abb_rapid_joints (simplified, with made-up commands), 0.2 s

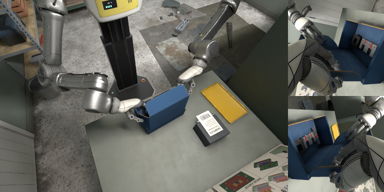R joints 27 35 -25 109 70 -63 -77, 649 -122 159, 59 23 -78, -28 96 7, 3, tips 18 45 130, 24 61 132, 7 67 133, -11 76 131. L joints 59 61 -89 112 32 -11 -10, 633 119 156, 61 -15 -78, 15 99 -7, 6, tips 18 -43 130, 24 -63 132, 6 -68 133, -11 -76 131. Torso joints 879. Base. Camera 876 -201 766, -47 19 -86, 43 90 -3
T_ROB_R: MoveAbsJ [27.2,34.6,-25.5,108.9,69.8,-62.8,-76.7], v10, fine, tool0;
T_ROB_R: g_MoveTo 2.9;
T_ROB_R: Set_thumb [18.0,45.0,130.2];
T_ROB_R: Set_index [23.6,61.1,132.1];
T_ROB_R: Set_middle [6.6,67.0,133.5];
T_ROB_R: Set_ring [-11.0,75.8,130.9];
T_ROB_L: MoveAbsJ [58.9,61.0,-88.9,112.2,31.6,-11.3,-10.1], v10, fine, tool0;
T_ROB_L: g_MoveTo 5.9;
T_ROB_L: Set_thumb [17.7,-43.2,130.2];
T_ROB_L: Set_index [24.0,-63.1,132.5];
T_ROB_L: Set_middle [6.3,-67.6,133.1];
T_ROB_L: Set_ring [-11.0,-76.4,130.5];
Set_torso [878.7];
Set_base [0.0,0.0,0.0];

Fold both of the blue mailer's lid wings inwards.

T_ROB_R: MoveAbsJ [24.6,32.7,-25.7,112.2,61.2,-61.0,-68.2], v80, fine, tool0;
T_ROB_R: g_MoveTo 0.0;
T_ROB_R: Set_thumb [18.0,59.0,124.2];
T_ROB_R: Set_index [23.6,55.1,130.1];
T_ROB_R: Set_middle [6.6,62.6,132.3];
T_ROB_R: Set_ring [-11.0,72.1,129.9];
T_ROB_L: MoveAbsJ [50.2,58.8,-78.8,114.4,24.8,-20.3,-4.8], v300, fine, tool0;
T_ROB_L: g_MoveTo 0.0;
T_ROB_L: Set_thumb [18.7,-61.2,122.2];
T_ROB_L: Set_index [23.0,-55.1,129.5];
T_ROB_L: Set_middle [6.3,-63.1,132.2];
T_ROB_L: Set_ring [-11.1,-73.7,130.5];
Set_base [0.0,0.1,0.0];
